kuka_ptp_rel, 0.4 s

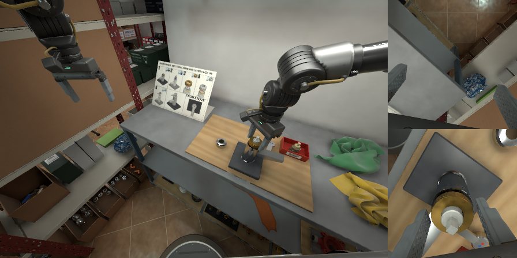R joints 127 35 -124 121 -65 20 -115, 460 -263 149, 0 0 -100, 96 28 0, 58. L joints 139 29 -129 85 -84 42 134, 542 327 309, 0 0 -100, 0 100 0, 110. Torso joints 723. Base. Camera 132 -3 543, 72 -3 -70, -4 -100 0

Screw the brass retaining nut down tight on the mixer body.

R: PTP_REL {A1 0.31, A2 -0.34, A3 -0.86, A4 -0.34, A5 0.64, A6 0.49, A7 -3.65}
R: GRIP(37.0)
L: PTP_REL {A1 -0.07, A2 0.02, A3 0.03, A4 0.06, A5 0.06, A6 -0.07, A7 0.09}
